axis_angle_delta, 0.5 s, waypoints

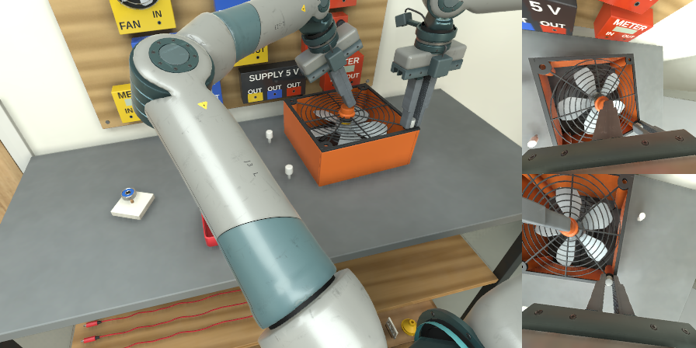R 559 -110 119, 0 0 -100, 5 -100 0, 16. L 656 -4 137, 3 -46 -89, 4 -89 46, 0. Base. Camera 3 355 546, 74 -15 -66, -24 -97 -5

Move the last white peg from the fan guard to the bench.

right position: -0.7 0.1 3.8; rotation: 0.23 -0.82 -0.52 0.7; gripper: 0.0
left position: -0.1 -0.2 -1.0; rotation: 0.76 0.61 -0.22 0.6
base: 0.0 0.0 0.0
